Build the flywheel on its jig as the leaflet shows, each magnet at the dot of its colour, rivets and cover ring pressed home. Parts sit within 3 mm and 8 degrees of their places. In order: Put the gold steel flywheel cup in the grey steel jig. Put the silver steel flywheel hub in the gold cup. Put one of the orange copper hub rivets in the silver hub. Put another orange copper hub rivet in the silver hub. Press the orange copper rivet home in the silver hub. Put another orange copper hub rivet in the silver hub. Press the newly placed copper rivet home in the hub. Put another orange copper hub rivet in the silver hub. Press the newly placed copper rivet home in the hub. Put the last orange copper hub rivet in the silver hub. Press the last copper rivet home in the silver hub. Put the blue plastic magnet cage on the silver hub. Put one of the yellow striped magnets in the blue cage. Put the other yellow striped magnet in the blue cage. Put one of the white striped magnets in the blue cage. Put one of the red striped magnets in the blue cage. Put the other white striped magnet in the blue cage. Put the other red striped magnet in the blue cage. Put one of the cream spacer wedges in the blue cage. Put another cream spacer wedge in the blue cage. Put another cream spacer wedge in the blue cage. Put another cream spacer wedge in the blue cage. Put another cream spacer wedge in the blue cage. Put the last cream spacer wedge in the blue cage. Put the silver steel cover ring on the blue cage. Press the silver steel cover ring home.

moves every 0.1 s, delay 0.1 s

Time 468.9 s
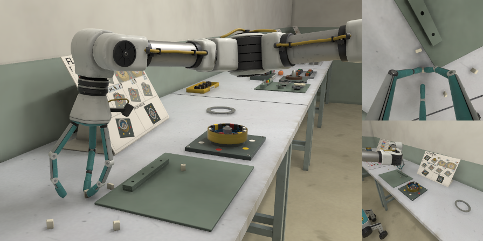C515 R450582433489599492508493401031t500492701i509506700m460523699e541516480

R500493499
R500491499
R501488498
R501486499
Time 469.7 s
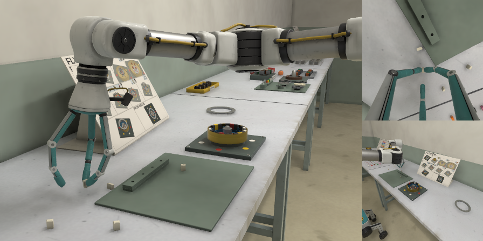C515 R450576433488599492508493401031t500492701i509506700m460523699e540513480

R501493499
hold
hold
hold
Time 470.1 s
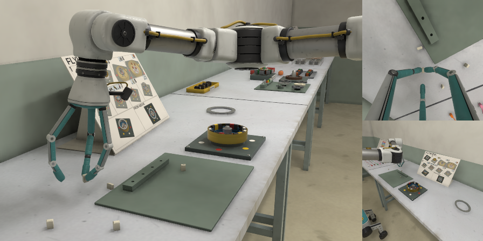C515 R450573433489599492508493401031t500492701i509506700m460523699e540512480

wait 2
R509482505500502500500
R517467512500504500500
R525466519501506500500e519484523
R530480522501506500500
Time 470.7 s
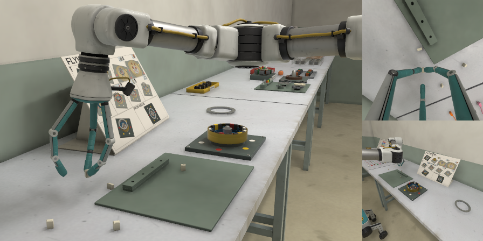C515 R452569435488599493506493400031t500492701i509506700m460523699e542510482

R532493524500506499500
R534499525500507499500
R536499527500508499500
R537499528500508500500
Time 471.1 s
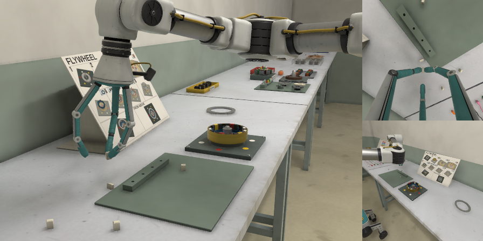C515 R462564443488599494499494400031t500492701i509506700m460523699e550508491

R538499529500508500500
R540500530500508499500
R541500531500509499500
R541499532500509499500e544498525
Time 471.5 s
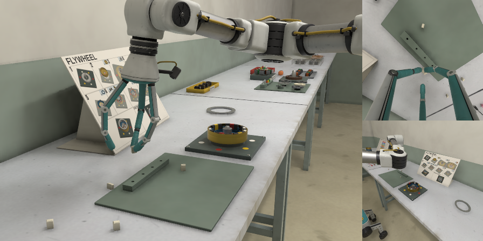C515 R475564453487599495489494401031t500492701i509506700m460523699e563510501

R542499533500509500500
R543499533500509500500
R544499533500509500500
R545499534500509499500
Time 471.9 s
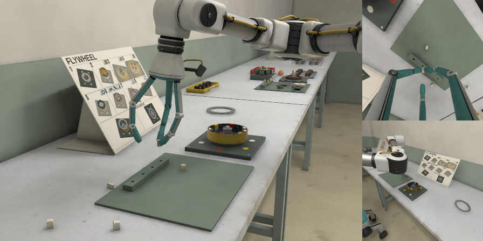C515 R487564464486599496480494402031t500492701i509506700m460523699e579509510

R544499533501509499500
R544499533501509500500
R543499532500509500500
R542498532500509500500
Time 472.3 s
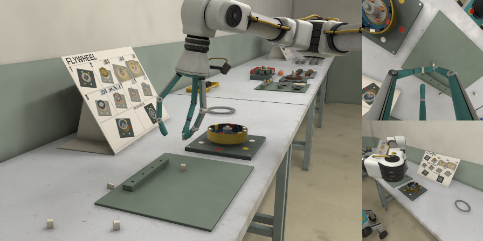C515 R503564477486599498468494405031t500492701i509506700m460523699e596509515

R540498531500509500500
R538499529500509500500
R536500528500508499500
R535499527500507499500
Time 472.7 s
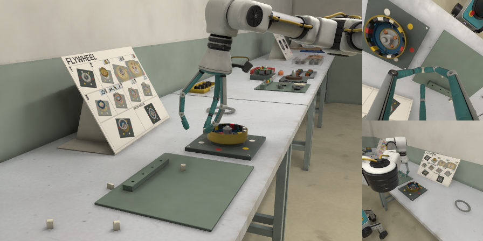C515 R517564488485599500458493409031t500492701i509506700m460523699e614507517

R532500526500507500500
R531501524500507500500
R529504521500507500500
R525506518500506500500
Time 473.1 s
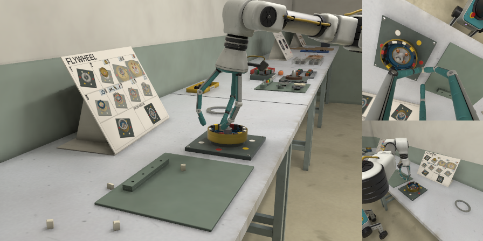C515 R528565498485599501451493413031t500492701i509506700m460523699e628505517

R517506512
R509506506
hold
R500502499501500500500
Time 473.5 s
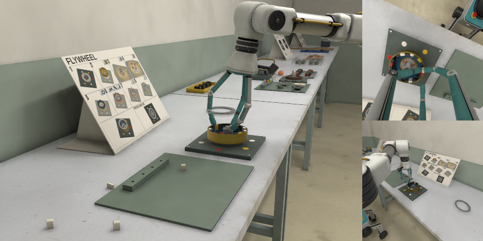C515 R535567503485599501446493416031t500492701i509506700m460523699e636504515

R500499498
hold
hold
hold
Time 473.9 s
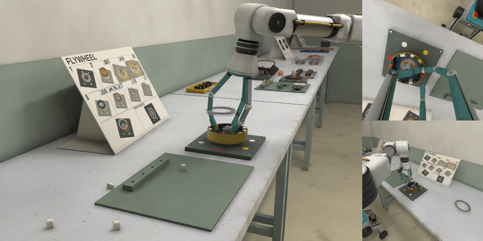C515 R535568503485599502446493416031t500492701i509506700m460523699e636504515

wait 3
R500499500
R500500500
R500501500
R501501499
hold
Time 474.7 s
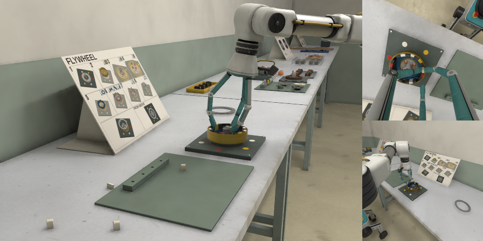C515 R535568503485599502446493416031t500492701i509506700m460523699e636504515

hold
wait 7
R500499499
R500500499
R500501499
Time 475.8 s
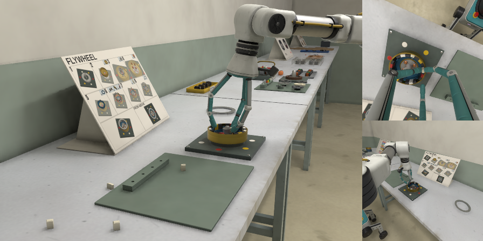C515 R535569503485599502446493416031t500492701i509506700m460523699e636504515

R500501499
R500501499
R500501498
R500502498
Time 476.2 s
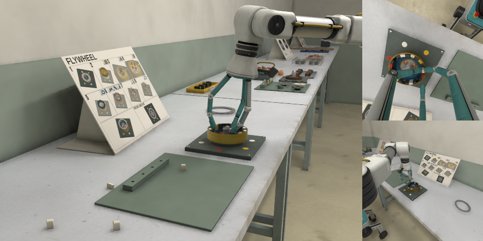C515 R535569504485599502446493416031t500492701i509506700m460523699e636504515

hold
hold
hold
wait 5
Rt500499499i501501499
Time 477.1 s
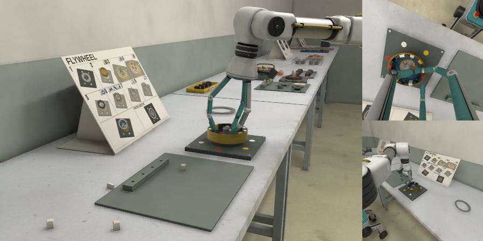C515 R535570503485599502446493416031t500492701i509506700m460523699e636504515

hold
Rt500499499i502501499
Rt500499499i503501500
Rt500498500i503501501
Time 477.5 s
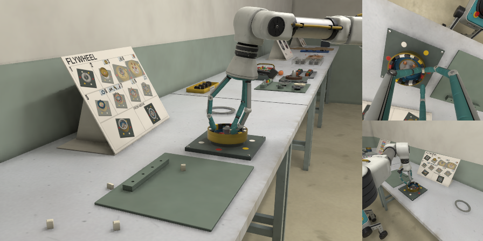C515 R535570503485599502446493416033t500490700i510507699m460523699e636504515

Rt500497500
Rt500497500
hold
Rt500497500
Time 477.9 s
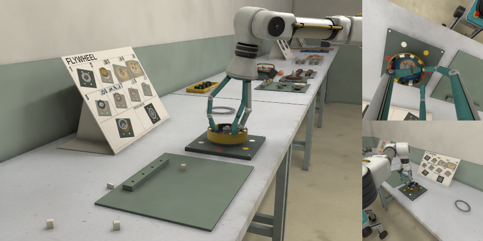C515 R535570503485599502446493416037t500488699i513508700m460523699e636504515

hold
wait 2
R501497499
R501494499
R500492499
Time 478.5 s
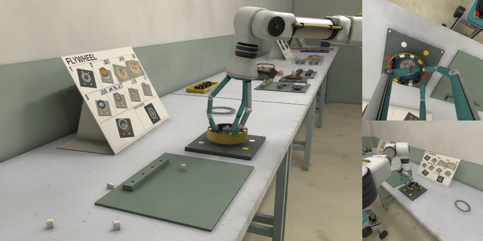C515 R535570503485599502446493416039t500485699i513508700m460523699e636504515

R500491498
hold
hold
hold
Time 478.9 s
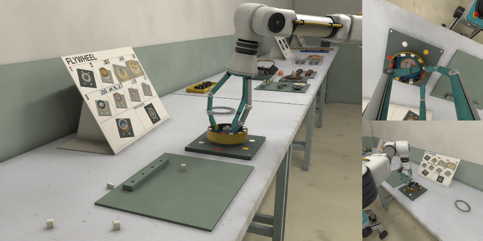C515 R535568503485599502446493416039t500485699i513508700m460523699e636504515

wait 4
R501498499
R499497498
R492494491500499500500
R484491482500498500500
R476492473500497500500e472502505
R472495468500497500500
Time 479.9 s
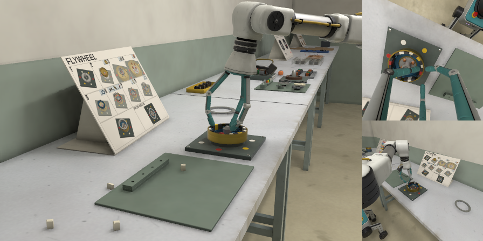C515 R533567501485599502447493415039t500484699i513508700m460523699e633504516

R469498465500496500500
R467498464500496500500
R465498462500496500500
R463497459500496500500
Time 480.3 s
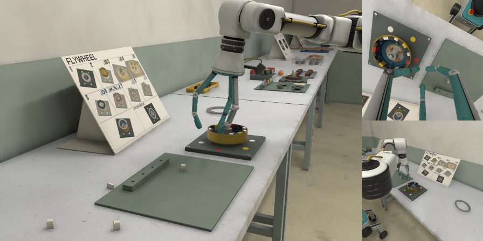C515 R522566490485599501451493413039t500484699i513508700m460523699e620506517

R462497457500495500500
R460498455500495500500
R460498454500495500500e445505490
R458499453500495500500
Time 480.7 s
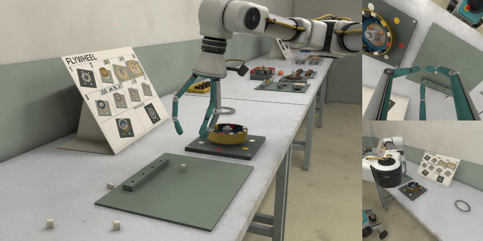C515 R510565477486599500455494411039t500484699i513508700m460523699e601509516

R458498453500495500500
R457498452500495500500
R457498452500495500500
R456498452499495501500e447500475
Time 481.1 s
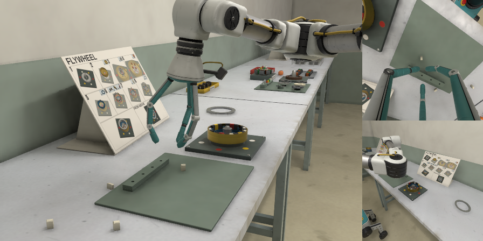C515 R495565461486599499461494408039t500484699i513508700m460523699e581510510

R456498452499495501500
R456498452500495501500
R458498452500494501500
R458498453500494501500
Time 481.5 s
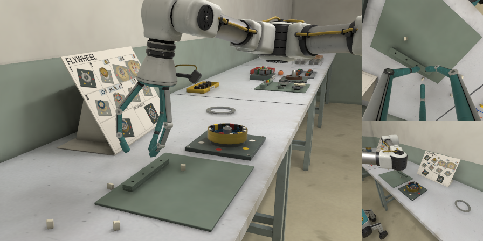C515 R482565447486599498465493406039t500484699i513508700m460523699e562510501

R459498454500495501500
R459499455500495500500
R460500456500496500500
R461500458500495501500e466495460
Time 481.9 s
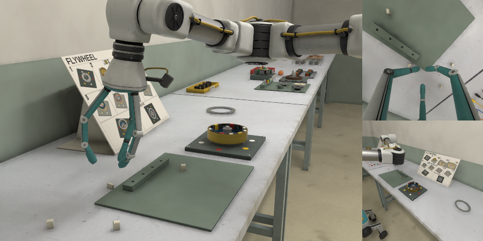C515 R466565429487599497472493404039t500484699i513508700m460523699e546510487

R463500460500496501500
R465499462500496501500
R467501463500496501500
R469508465500496501500
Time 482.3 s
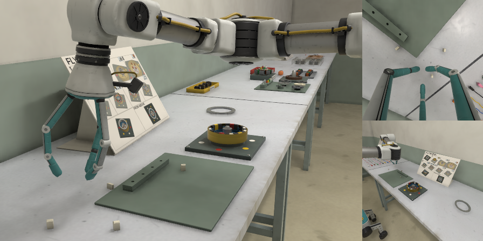C515 R453565416488599496477493403039t500484699i513508700m460523699e535508473

R472523468500496501500
R475537472
R483537481
R491525490
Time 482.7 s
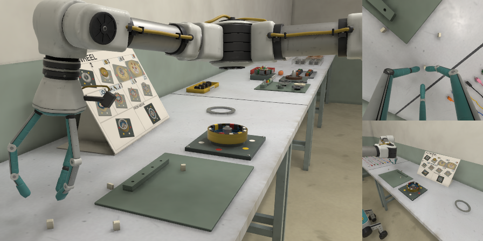C515 R443572405488599495481493402039t500484699i513508700m460524699e528510459

R499511496
R501503499
hold
hold
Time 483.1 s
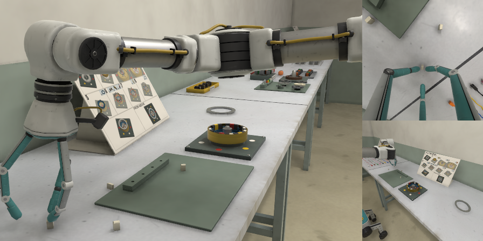C515 R441578402487599495482493402039t500484699i513508700m460523699e527514456

hold
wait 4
R500501499500501500500
R500504499500503500500
R500506499
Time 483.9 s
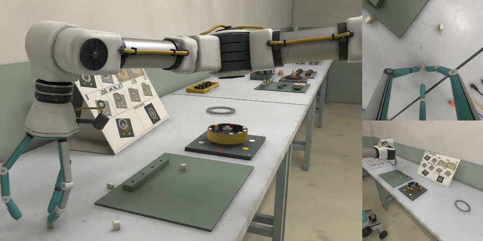C515 R440579403487599495481493402039t500484699i513508700m460523699e527514457

R501506499
R501505499501501500500
R501504499
hold
